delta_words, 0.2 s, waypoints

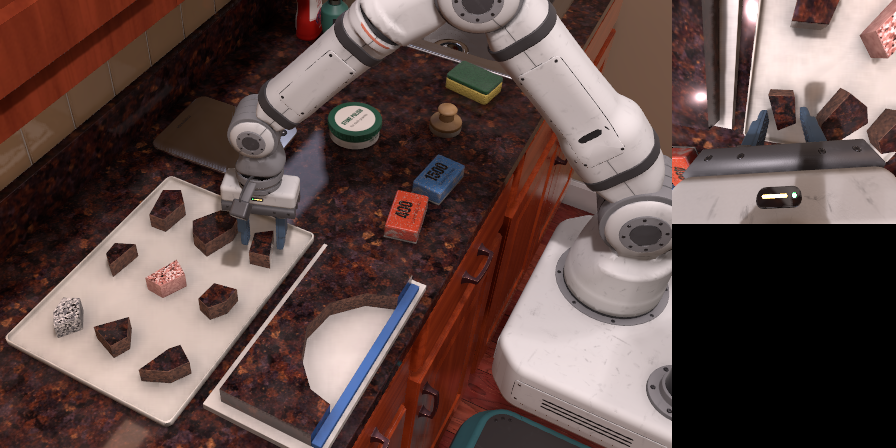R -95 958 905, -1 100 0, -99 -1 15, 45. Camera 996, 1 71 70, 100 -2 0

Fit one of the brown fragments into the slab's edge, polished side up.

R down 3
